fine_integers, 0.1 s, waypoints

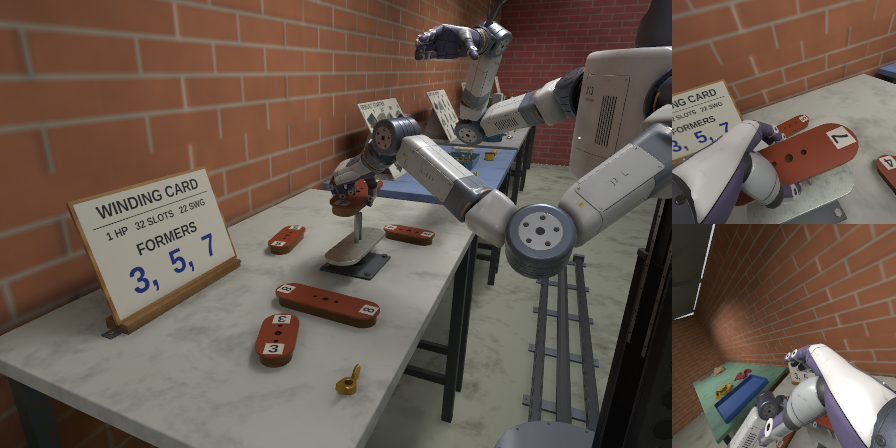R 425 -104 495, 21 91 -36, 96 -12 26, 96, tips 15 -12 123, 21 106 124, 4 106 125, -13 107 122, -28 104 102. L 621 -43 170, -7 -41 -91, -92 37 -9, 50, tips 15 -14 124, 25 -79 125, 6 -79 125, -10 -43 56, -22 -42 51. Base. Camera 616 943 449, 5 -94 -33, -100 -5 0
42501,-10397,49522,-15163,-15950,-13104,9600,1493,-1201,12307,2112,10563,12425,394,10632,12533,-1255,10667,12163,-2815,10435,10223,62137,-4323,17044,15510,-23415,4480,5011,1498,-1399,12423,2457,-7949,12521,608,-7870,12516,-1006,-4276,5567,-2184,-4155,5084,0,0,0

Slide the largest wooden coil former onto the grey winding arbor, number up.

42467,-10399,49541,-15160,-15950,-13104,9600,1492,-1200,12307,2113,10562,12425,393,10631,12533,-1256,10666,12164,-2815,10434,10224,62127,-4350,16818,15874,-23534,3691,3621,1702,-3440,12118,2444,-7169,12437,598,-6934,12258,-1019,-4266,5564,-2145,-4155,5089,49,38,2
